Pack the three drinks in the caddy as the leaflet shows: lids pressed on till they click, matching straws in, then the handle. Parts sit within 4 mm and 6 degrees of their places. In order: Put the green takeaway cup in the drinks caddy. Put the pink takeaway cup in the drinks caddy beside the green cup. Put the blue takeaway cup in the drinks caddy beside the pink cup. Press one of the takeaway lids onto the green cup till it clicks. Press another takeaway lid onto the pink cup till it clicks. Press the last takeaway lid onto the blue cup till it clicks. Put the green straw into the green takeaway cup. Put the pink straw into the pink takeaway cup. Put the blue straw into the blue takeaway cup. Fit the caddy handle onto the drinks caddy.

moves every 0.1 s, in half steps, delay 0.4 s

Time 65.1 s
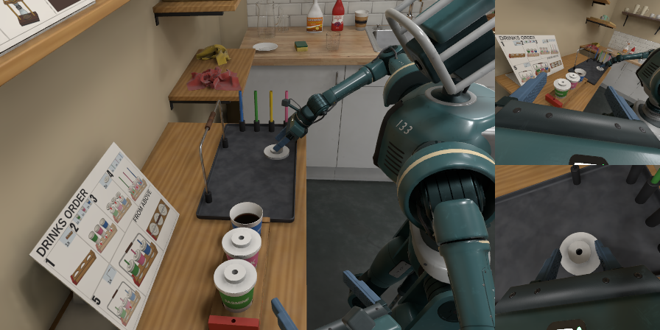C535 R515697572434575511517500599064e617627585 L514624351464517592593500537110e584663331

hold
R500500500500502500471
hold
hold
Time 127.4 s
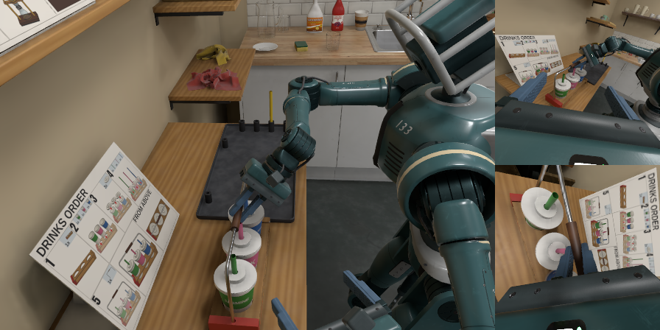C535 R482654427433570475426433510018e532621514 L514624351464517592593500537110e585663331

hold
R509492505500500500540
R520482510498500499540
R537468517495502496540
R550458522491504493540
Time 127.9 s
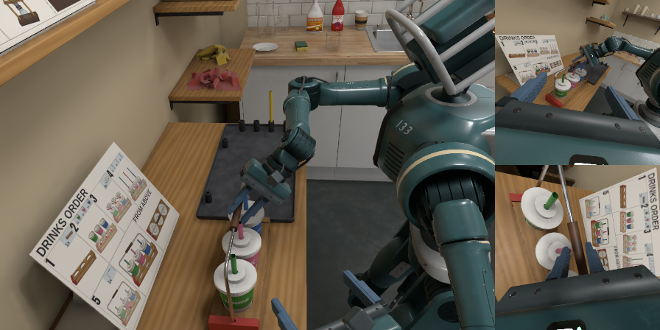C535 R482654427433570475426433510030e532621514 L514624351464517592593500537110e585663331

R549462524484508489540
R545472523475512485540
R542478522471514484540
R540478522471514484500
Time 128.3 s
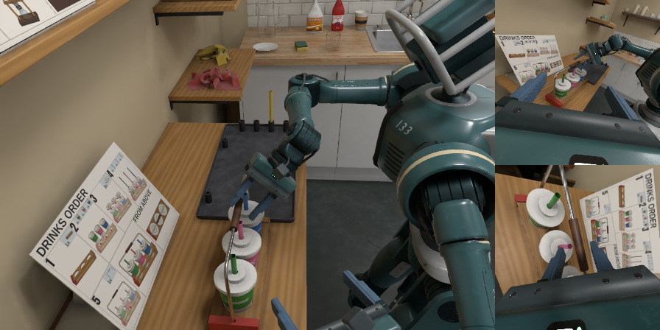C535 R487650429434570474426434512052e532619517 L514624351464517592593500537110e585663331

R542480522472514482500
R542480522472514482500
R538480521473512484500
R534482518477512487500
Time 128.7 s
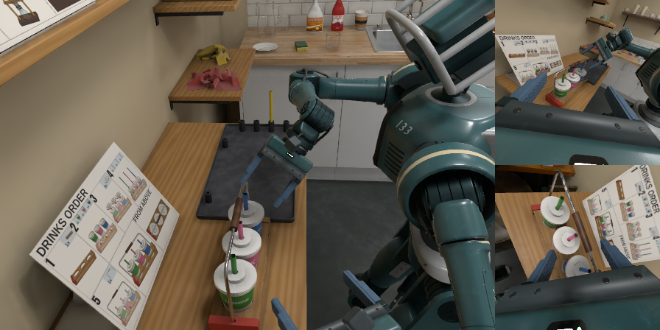C535 R497643434438571467421445528088e533620525 L514624351464517592593500537110e585663331

R531484517484508491500
R525486513491504493500
R514494508495502496500
hold
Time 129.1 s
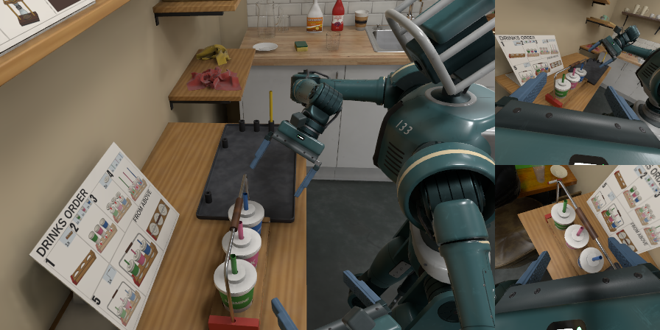C535 R506638439444571458419464546110e535624533 L514624351464517592593500537110e585663331

hold
hold
hold
hold
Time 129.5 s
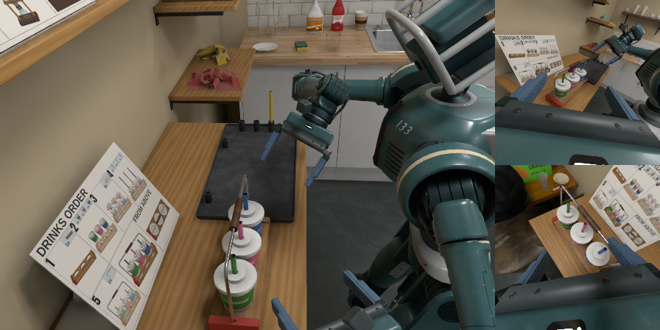C535 R511636442445570454420472553110e537626537 L514624351464517592593500537110e585663331

hold
hold
hold
hold
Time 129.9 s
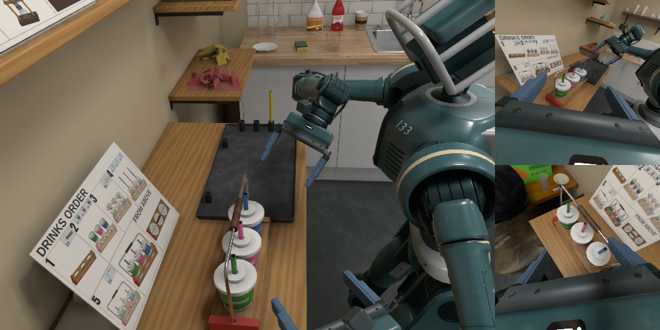C535 R511636442445570454420472553110e537626536 L514624351464517592593500537110e585663331

hold
hold
hold
hold
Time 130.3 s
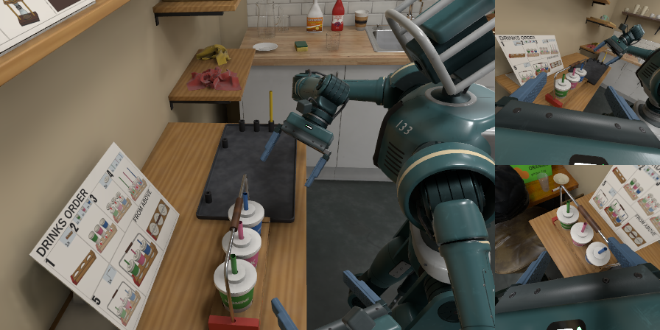C535 R511636442445570454420472553110e537626536 L514624351464517592593500537110e585663331

done
